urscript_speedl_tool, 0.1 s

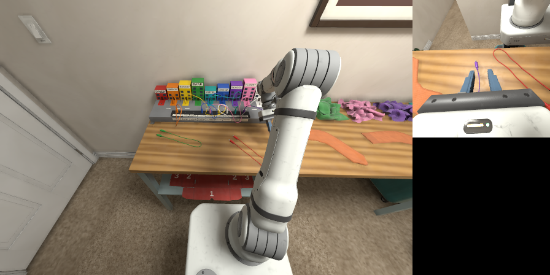R 331 483 438, 22 65 -73, -98 14 -17, 30. Base. Camera 578, 0 76 65, 100 0 0

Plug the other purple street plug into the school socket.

speedl(in_tool([0.007, -0.062, 0.206, 0.09, 0.37, -0.46]), a=5)
rq_move(187)
set_base([0.000, 0.000, 0.00])
